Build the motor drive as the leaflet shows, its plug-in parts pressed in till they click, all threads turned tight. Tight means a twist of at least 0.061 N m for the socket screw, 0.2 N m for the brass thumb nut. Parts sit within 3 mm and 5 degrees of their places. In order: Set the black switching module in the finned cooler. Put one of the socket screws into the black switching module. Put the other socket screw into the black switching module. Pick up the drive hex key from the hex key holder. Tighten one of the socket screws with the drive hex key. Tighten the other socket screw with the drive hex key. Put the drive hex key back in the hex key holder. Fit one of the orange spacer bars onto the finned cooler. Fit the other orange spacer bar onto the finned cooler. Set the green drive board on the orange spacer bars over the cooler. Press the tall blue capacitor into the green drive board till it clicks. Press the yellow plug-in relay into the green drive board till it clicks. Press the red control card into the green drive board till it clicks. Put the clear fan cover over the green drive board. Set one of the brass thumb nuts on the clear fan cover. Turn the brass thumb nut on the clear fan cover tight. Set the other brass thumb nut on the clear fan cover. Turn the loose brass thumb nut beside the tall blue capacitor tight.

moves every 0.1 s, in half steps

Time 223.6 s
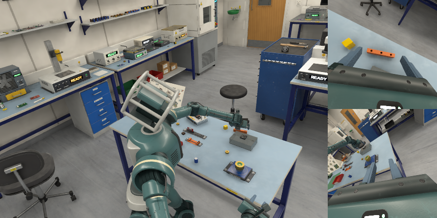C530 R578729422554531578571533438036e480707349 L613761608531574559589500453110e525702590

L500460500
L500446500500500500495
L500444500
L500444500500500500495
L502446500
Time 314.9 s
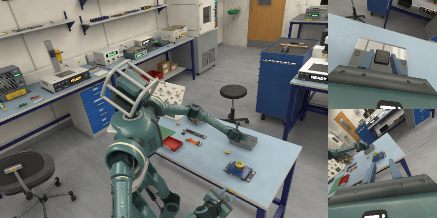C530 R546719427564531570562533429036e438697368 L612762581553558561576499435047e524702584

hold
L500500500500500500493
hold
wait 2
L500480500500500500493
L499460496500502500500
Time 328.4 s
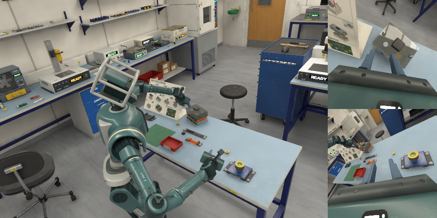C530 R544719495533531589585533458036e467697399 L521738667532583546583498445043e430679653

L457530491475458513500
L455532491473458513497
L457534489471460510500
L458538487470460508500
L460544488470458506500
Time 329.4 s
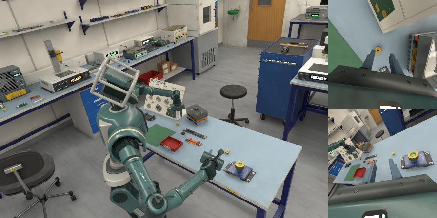C530 R543719495533531589585533458036e467697399 L500760661500600506599499515040e428683653

L487526495490484500500
L491516496494492501500
L496508497496496499500
L498502500
hold
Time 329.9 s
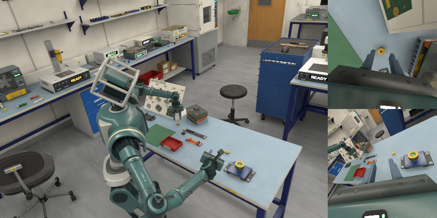C530 R544719495533531589585533458036e467697399 L498764660500600500597500523040e427684653

hold
hold
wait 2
L501518494
L500536488
L500546488
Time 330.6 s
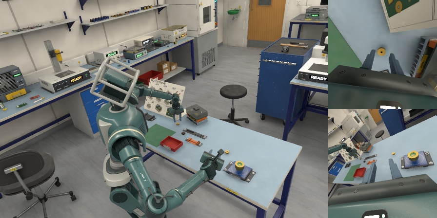C530 R544719495533531589585533458036e467697399 L498769659500600500597500523040e428686653

L500542492
L499534494e513506497
L498526498
L500514500
L500506500
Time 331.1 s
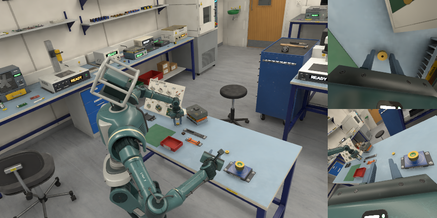C530 R544719495533531589585533458036e467697399 L498776658500600500597500523040e431688652

hold
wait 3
L500500500500500500493
hold
hold
L500500500500500500493
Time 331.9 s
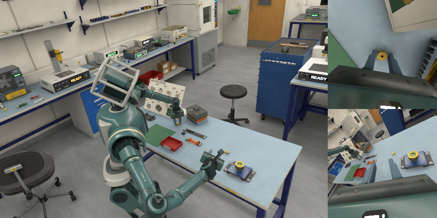C530 R544719495533531589585533458036e467697399 L498776658500600500597500523033e431688652

hold
L500500500500500500493
hold
hold
hold
L500500500500500500493
L500500500500500500504
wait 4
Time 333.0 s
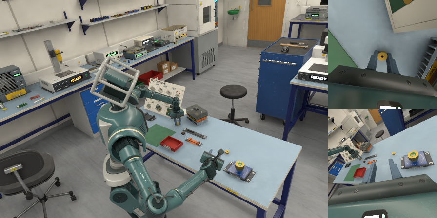C530 R544719495533531589585533458036e467697399 L498776658500600500597500523025e431688652

L500478498
L503454496
L508434483500504500500
L511428468500506500500
L515432456500506500500
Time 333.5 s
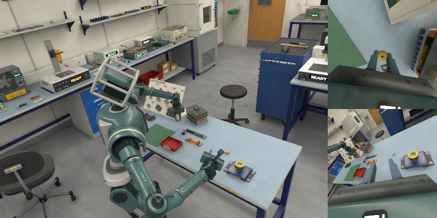C530 R544719495533531589585533458036e467697399 L500762653501600500598499520025e428684653

L516442454500506500500
L512458464500506502500
L509472475
L504488489500502500500
hold
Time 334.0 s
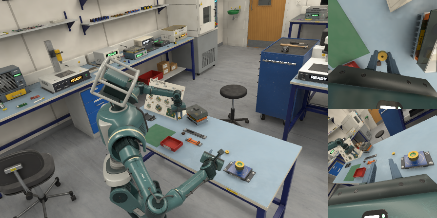C530 R544719495532531589585533458036e467697399 L502754646500600500599500517025e429682653

hold
hold
B500500496
B500500484
B500500468
L500500498 B500500451
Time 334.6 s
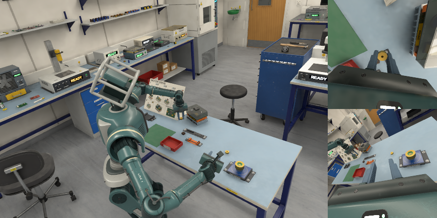C530 R542719489536531588583533454036e462697397 L507754642500600500599500513025e435682652

B500501439
B500501432
B500501429
B500501431
B500501438
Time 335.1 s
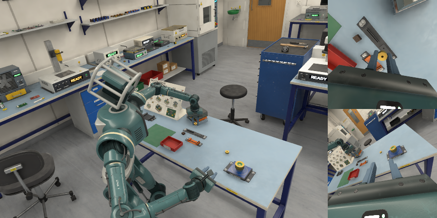C530 R533719463554531578571533438036e431697389 L532754619500600500600500491025e466682644

B500501450
B500500465
B500500483
hold
hold
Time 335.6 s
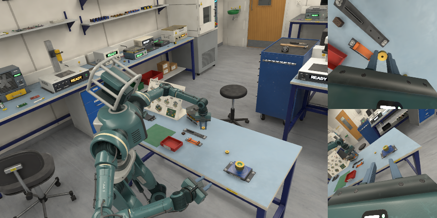C530 R524719447564531570562533429036e417697388 L544754603500600500598500478025e479682637

hold
hold
L501492516500492500500
L504484540500484500500
L507474565500476500500
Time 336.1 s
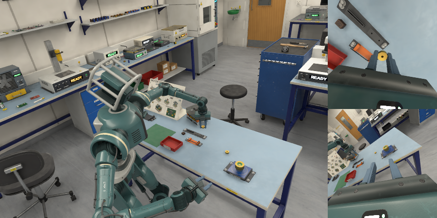C530 R524719447564531570562533429036e417697388 L544753607500600500599500484025e478681638

L508470581500470502500
L508466591500464502500
L507464593500464502500
L507464593502464502500
L508464591502464502500
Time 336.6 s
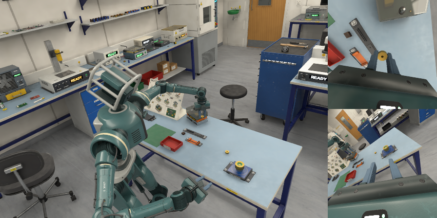C530 R524719447564531570562533429036e417697388 L546745627499600499599501510025e473678641

L510464592500462500500
L508464591500464500500
L507468583502468502500
L506476569502472502500
L504494548502480500500
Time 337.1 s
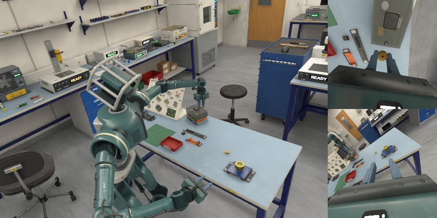C530 R524719447564531570562533429036e417697388 L548735651498600499590503543025e475677640

L502510529500490500500
L501512513500496500500
hold
hold
hold
hold
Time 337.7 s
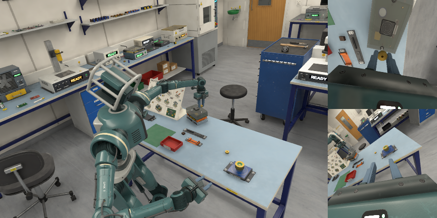C530 R524719447564531570562533429036e417697388 L548737655498600499588503548025e476678640

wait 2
L500512498500500498500
L501526496
L499536496502502498500
L501536496503502496500
L498530498
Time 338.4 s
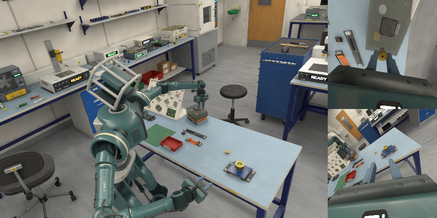C530 R524719447564531570562533429036e417697388 L548742655499600500588501547025e475679640

L498520498
L500514498
L500512498
hold
hold
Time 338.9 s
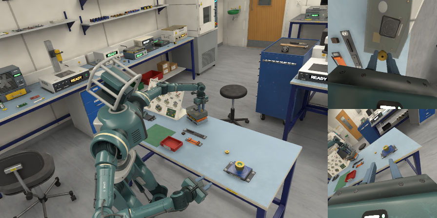C530 R524719447564531570562533429036e417697388 L548747654500600500588500547025e475680640

hold
L500504500
L500508500
L500510500
L500508500e504494499
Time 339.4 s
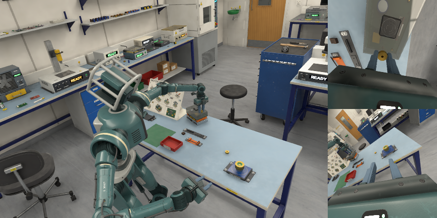C530 R524719447564531570562533429036e417697388 L548749654500600500588500547025e476681640

hold
hold
hold
hold
L500502498500518500505
L500502498500536500500
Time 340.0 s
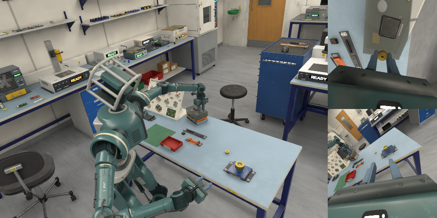C530 R524719447564531570562533429036e417697388 L548749654500600500589500546025e476680640

L500502498500556500500
L502502498500574500500
L502502498498590500500
L502502498498602502500
L502502498500606502500
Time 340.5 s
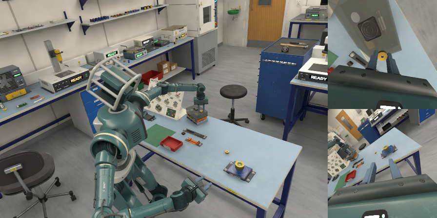C530 R524719447564531570562533429036e417697388 L548749654500600500597500477025e476680640

L502502498500606500500
L502502498500598500500
L502502498498586500500
L502502498498568500500
L504502499500550500500
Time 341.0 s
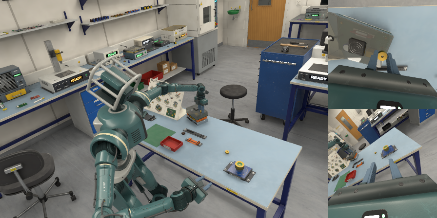C530 R524719447564531570562533429036e417697388 L548749655500600500551500414025e476681640

L504502499500528500500
L504502499500510500514
hold
hold
L500500500
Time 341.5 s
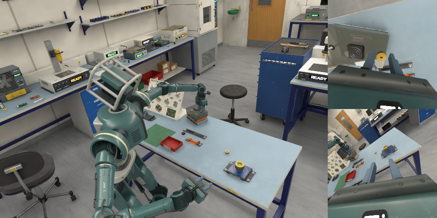C530 R524719447564531570562533429036e417697388 L549749654500600500540500408038e476681639

L498498500500496500500
L498498500500482500500
L500500500500462500500
L500500500500438500500e500492500
L500500500500420500500
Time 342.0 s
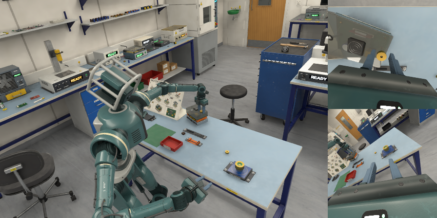C530 R524719447564531570562533429036e417697388 L548749654500600500556500417039e476681639

L500500502500404498500
L500502500500392500500
L500500500502384500500
L500498500502384500500
L498500500502384498500
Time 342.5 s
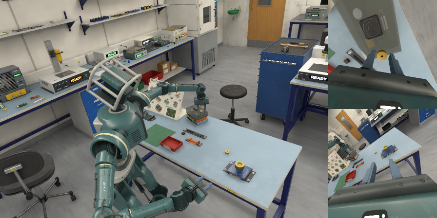C530 R524719447564531570562533429036e417697388 L548749654500600500600500505039e476681639

L500500500500384498500
L500500500500384500500
L500500500500384500500e500494500
L500500500500382500500
L500500500500382500500
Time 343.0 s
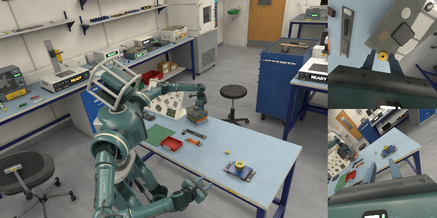C530 R524719447564531570562533429036e417698388 L548749654500600500546500589039e476680640

L500500500500384500500
L500500500502384500500
L500500500502384500500
L500500500500384500500
L500500500500384498500e498494502
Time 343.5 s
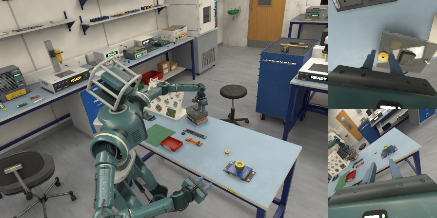C530 R524719447564531570562533429036e417697388 L548749654500600500447500585039e476681639

L500500500502382498500
L500500500502382500500
L500502500500386500500
L500500500500396498500
L500500500500408498500
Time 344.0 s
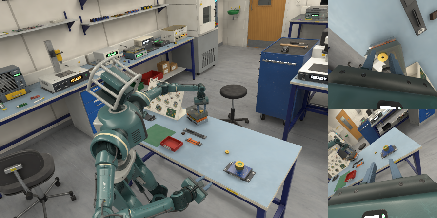C530 R524719447564531570562533429036e417697388 L548749654500600500400500500039e476680640

L500500500500428500500
L500500500500448500500
L500500500500470500500
L500500500500488500483
L500500500
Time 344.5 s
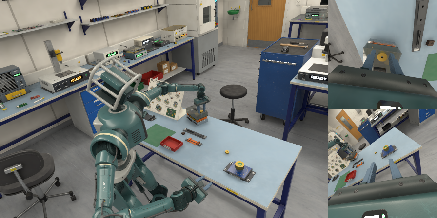C530 R524719447564531570562533429036e417697388 L548749654500600500409500460039e476681640

hold
hold
hold
hold
L500500500500520500495
L500500500500540500500
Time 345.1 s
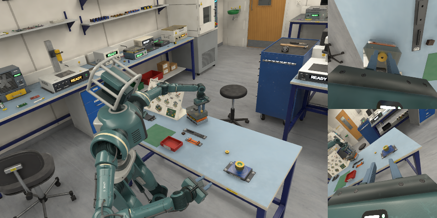C530 R524719447564531570562533429036e417697388 L548749654500600500407500464025e476681640

L500500500500562500500
L500500500500580500500e504494501
L500500500500598500500
L502500500500608500500
L502500500500614502500
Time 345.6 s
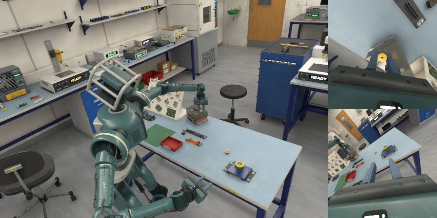C530 R524719447564531570562533429036e417697388 L548749654500600500407500537025e476680640

L502500500498616502500
L502500500498618502500
L502500500500618500500
L502500498500616500500
L502500498498616500500e500494500
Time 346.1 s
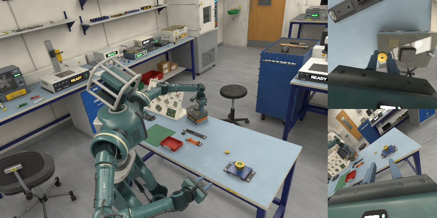C530 R524719447564531570562533429036e417697388 L548749655500600500475500597025e476681640

L503500496498618500500
L503500496500618502500
L501500496498616502500
L501500496498616502500
L501500494498618502500
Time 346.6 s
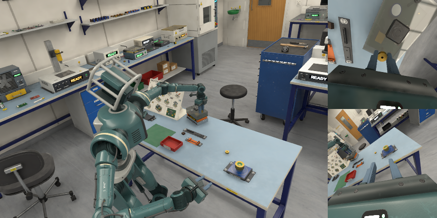C530 R524719448564531570562533429036e417697388 L548749655500600501571499571025e476680640

L501500494498618502500
L499500494498618502500
L499500494498616502500
L499500496498616502500e500494500
L499500496500616502500
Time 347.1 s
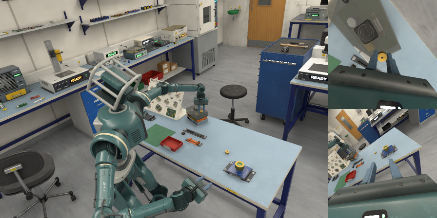C530 R524719448564531570562533429036e417697388 L548749655501600500597499475025e476680640

L499500496500606502500
L498500498499592504500
L496500497499572504500
L496500497500554502500
L496500499500530502500
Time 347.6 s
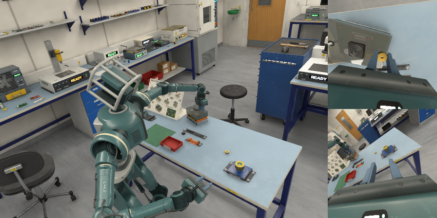C530 R524719447564531570562533429036e417697388 L548749654501600500544500410025e476680640

L498500500500510502514
hold
L498500500500500500500
hold
L500500500500496500500
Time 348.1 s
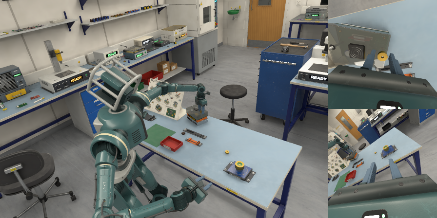C530 R524719447564531570562533429036e417697388 L548749654500600500540500408039e476681640

L500500500500482500500
L500500500500464500500
L500500500500442500500
L500500500500424500500
L500500500500406500500
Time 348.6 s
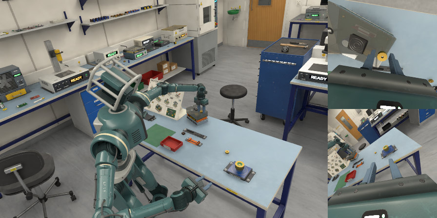C530 R524719447564531570562533429036e417698388 L548749654500600500566500425039e476681640

L500500500502396500500e504494499
L500500500502390500500
L502500500500388498500
L500500502500388500500
L500500500500388500500
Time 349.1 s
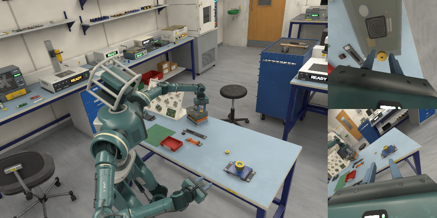C530 R524719447564531570562533429036e417697388 L548749654500600500598500520039e476680640

L500500498502388500500
L500500500502388500500
L500500500500388500500
L500500500500388498500
L500500500502390498500e500494502
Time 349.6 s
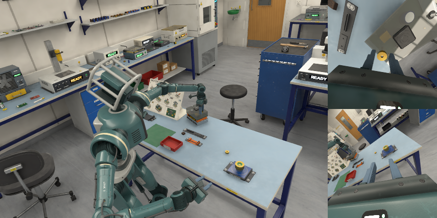C530 R524719447564531570562533429036e417697388 L548749654500600500545500589039e476681640

L500500502502390500500
L500498500500388500500
L498500500500388500500
L500500500500388498500
L500500500500388498500
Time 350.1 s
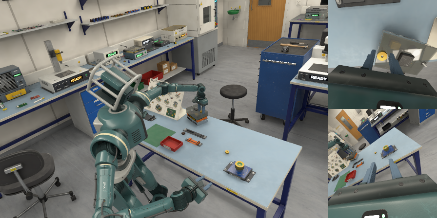C530 R524719447564531570562533429036e417697388 L548749654500600500450500586039e476681640

L500500500500388500500
L500500500500390500500
L500500500500400500500e500494500
L500500500502412500500
L500500500502430500500
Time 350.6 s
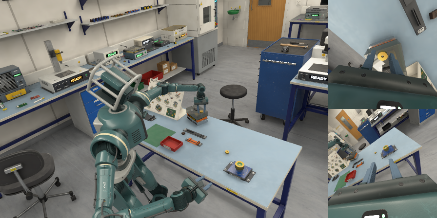C530 R524719447564531570562533429036e417697388 L548749654500600500400500502039e476680640

L500500500500450500500
L500500500500472500500
L500500500500490500483
hold
hold
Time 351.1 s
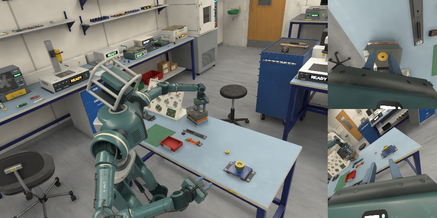C530 R524719447564531570562533429036e417697388 L548749654500600500402500478034e476680639

hold
hold
hold
L500500500500500498494
hold
hold
